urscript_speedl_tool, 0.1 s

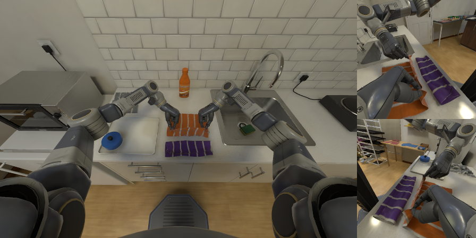R 147 552 377, 0 88 -48, -100 0 1, 0, tips 15 41 124, 16 55 125, 7 45 64, -10 43 57, -22 42 52. L -33 552 377, 0 88 -48, -100 0 1, 0, tips 15 -39 126, 17 -52 126, 6 -45 64, -10 -42 57, -22 -42 51. Base. Head 0 52. Camera 1541, 0 79 62, 100 0 0

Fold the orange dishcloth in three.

speedl(in_tool([-0.059, 0.008, -0.004, -0.02, -0.05, 0.00]), a=5) # right
rq_move(255) # right
set_thumb([0.000, 0.000, 0.000]) # right
set_index([0.000, 0.000, 0.000]) # right
set_middle([0.000, 0.000, 0.000]) # right
set_ring([0.000, 0.000, 0.000]) # right
set_little([0.000, 0.000, 0.000]) # right
speedl(in_tool([-0.066, -0.001, -0.012, 0.00, 0.00, 0.00]), a=5) # left
rq_move(255) # left
set_thumb([0.000, 0.000, 0.000]) # left
set_index([0.000, 0.000, 0.000]) # left
set_middle([0.000, 0.000, 0.000]) # left
set_ring([0.000, 0.000, 0.000]) # left
set_little([0.000, 0.000, 0.000]) # left
set_base([0.000, 0.000, 0.00])
set_head([0.00, 0.00])
